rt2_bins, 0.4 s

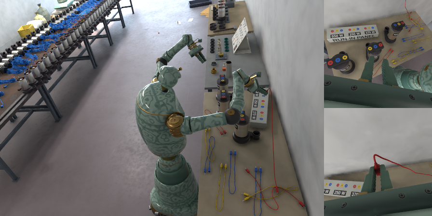R 663 -168 435, 72 -26 -64, -34 -94 0, 12. L 450 338 478, 37 -59 -72, -84 -54 1, 19. Base. Camera -113 -1324 1428, 8 79 -61, 96 -23 -17

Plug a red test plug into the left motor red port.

0 126 123 128 128 128 127 255 128 128 128 128 128 128 210 128 128 128
